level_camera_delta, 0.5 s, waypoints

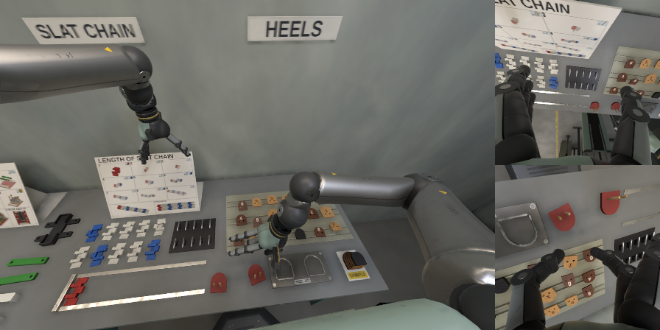R 42 601 202, -31 95 -8, -95 -31 0, 37, tips 0 -28 145, 23 101 130, 0 27 146, -23 101 130. L -301 397 466, 0 100 0, 99 0 14, 126, tips 0 76 145, 23 -74 147, 0 -74 147, -23 -74 147. Base. Camera 1543, 0 69 72, 100 0 0

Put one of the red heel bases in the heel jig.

R493562455514461466501t500500500i500502498m500500500r500502498 L499500500500500500500 B500500500
